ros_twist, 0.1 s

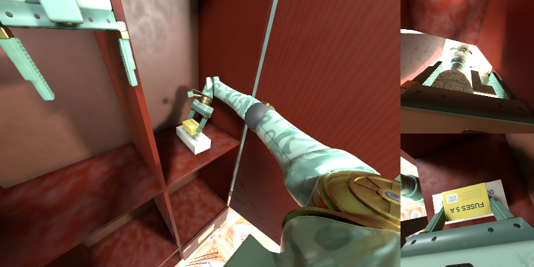R 585 -385 92, 5 52 -86, 100 -9 0, 89. L 407 -60 382, 0 0 -100, 0 -100 0, 110. Camera 114 -55 443, 64 -51 -57, -62 -78 0

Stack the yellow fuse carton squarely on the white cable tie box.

right_twist: {linear: {x: -0.002, y: 0.001, z: -0.064}, angular: {x: 0.01, y: -0.06, z: 0.00}}
right_gripper: {position: 0.087}
left_twist: {linear: {x: 0.000, y: 0.000, z: 0.000}, angular: {x: 0.00, y: 0.00, z: 0.00}}
left_gripper: {position: 0.110}
